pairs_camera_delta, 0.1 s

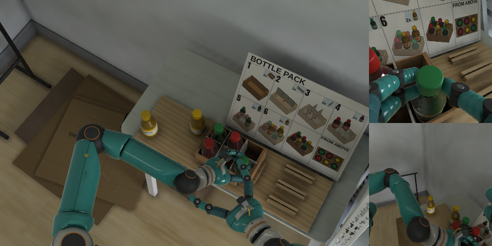R 84 148 1373, -52 -62 59, 82 -55 15, 126, tips 0 -75 146, 12 74 147, -12 74 147. L 180 124 1726, 74 -19 65, 52 77 -38, 21, tips 0 19 144, 12 -20 146, -12 -18 145. Camera 1768, -7 -41 -91

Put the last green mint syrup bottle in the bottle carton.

R: position x=+0 y=+0 z=+0 | L: position x=+0 y=+1 z=+2 rotation rx=-0.2 ry=-0.3 rz=+0.1 grip=+3 thumb thumb_x=+0 thumb_y=+2 thumb_z=+0 index index_x=+0 index_y=-2 index_z=+0 middle middle_x=+0 middle_y=-2 middle_z=+0
